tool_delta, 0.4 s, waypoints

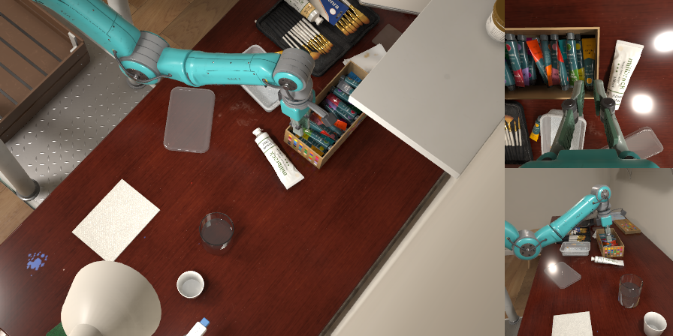R 166 1578 706, 16 98 -13, -63 0 -78, 13. Camera 1692, 3 93 35, 100 -3 0

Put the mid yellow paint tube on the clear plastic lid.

R525491531499500503500
